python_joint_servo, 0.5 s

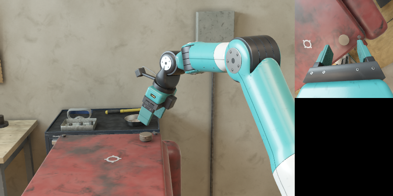R joints 67 31 76 -23 49 166, 533 -602 85, 38 -23 -90, -52 -85 0, 68. Torso joints 913. Camera 524 503 441, 2 -96 -26, -100 -1 -3
arm.servo_j([1.162, 0.537, 1.321, -0.406, 0.860, 2.896])
arm.gripper.move(0.068)
torso.move(0.913)

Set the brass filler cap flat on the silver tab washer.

arm.servo_j([1.152, 0.544, 1.328, -0.382, 0.842, 2.888])
